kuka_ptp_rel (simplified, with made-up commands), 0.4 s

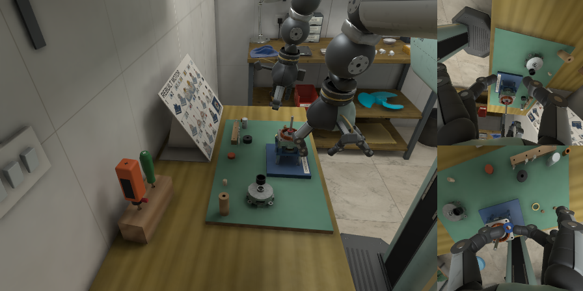R joints 111 16 -112 111 -70 6 -79, 483 -42 1046, 13 -1 -99, -12 -99 0, 12, tips 0 -18 129, 23 83 143, 0 12 131, -23 82 143. L joints 122 63 -117 138 -71 12 -3, 382 234 1079, 4 -17 -99, 98 21 0, 45, tips 0 32 145, 23 -102 129, 0 -30 146, -23 -102 129. Torso joints 823. Base. Camera 489 771 1459, 19 -79 -58, -98 -20 -4

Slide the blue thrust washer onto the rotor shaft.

R: PTP_REL {A1 3.65, A2 -5.39, A3 1.57, A4 4.82, A5 1.20, A6 2.43, A7 11.24}
R: GRIP(0.0)
L: PTP_REL {A1 -0.16, A2 -0.19, A3 -0.05, A4 -0.12, A5 0.12, A6 -0.14, A7 0.03}
L: GRIP(45.4)
SET_torso({t1 0.8})
